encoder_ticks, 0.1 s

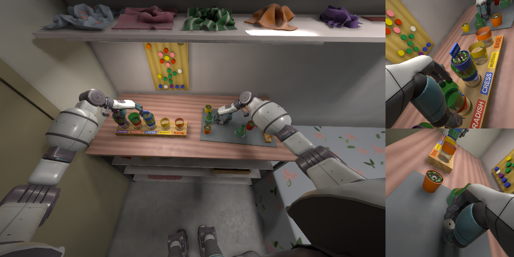R joints 41 41 -32 78 79 -68 -59, 690 -311 27, 0 0 -100, 39 92 0, 20, tips 22 38 152, 34 80 154, 8 79 153. L joints 42 38 -25 85 69 -71 -39, 732 282 121, 2 -3 -100, -60 80 -3, 80, tips 22 -8 153, 34 -108 155, 9 -108 155. Torso joints 553. Base. Head -8 53. Camera 122 -11 745, 60 -9 -80, -15 -99 0
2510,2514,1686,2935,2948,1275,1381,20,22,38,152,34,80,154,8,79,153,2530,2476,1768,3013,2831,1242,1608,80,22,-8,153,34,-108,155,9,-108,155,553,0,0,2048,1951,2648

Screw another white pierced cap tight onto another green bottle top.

2512,2518,1687,2945,2948,1269,1389,6,23,59,146,32,70,151,8,70,150,2530,2477,1769,3015,2832,1242,1609,80,22,-7,154,33,-108,155,9,-108,155,553,0,0,2048,1952,2648
